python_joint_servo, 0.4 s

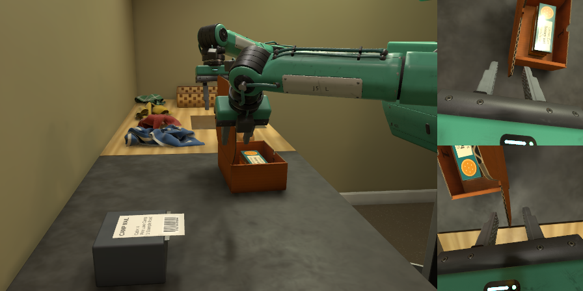R joints 95 28 -80 72 99 -94 -45, 710 -144 181, -1 21 -98, 100 -1 -1, 40. L joints 99 39 -97 74 129 -69 -61, 711 159 159, 0 -61 -79, -100 0 0, 40. Torso joints 513. Base. Camera 886 963 382, -16 -95 -28, -99 16 0
right.servo_j([1.650, 0.494, -1.393, 1.249, 1.724, -1.648, -0.780])
right.gripper.move(0.040)
left.servo_j([1.728, 0.674, -1.695, 1.297, 2.255, -1.211, -1.061])
left.gripper.move(0.040)
torso.move(0.513)
base.move(0.000, 0.000, 0.000)

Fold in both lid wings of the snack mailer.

right.servo_j([1.647, 0.497, -1.393, 1.256, 1.717, -1.639, -0.778])
right.gripper.move(0.027)
left.servo_j([1.725, 0.673, -1.695, 1.297, 2.254, -1.209, -1.061])
left.gripper.move(0.027)
